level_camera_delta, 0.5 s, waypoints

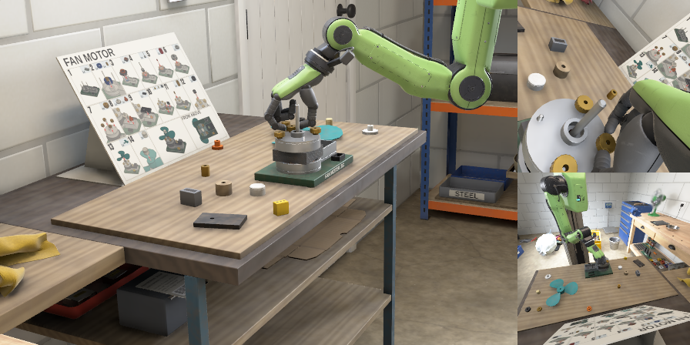R 54 393 1587, 0 100 0, -99 0 -10, 12, tips 17 29 106, 18 67 108, 7 43 70, -10 41 62. Base. Camera 491, -1 29 96, 100 4 0

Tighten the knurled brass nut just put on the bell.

R500500500500500500490t490507500i509491499m500500500r500500500 B500500500
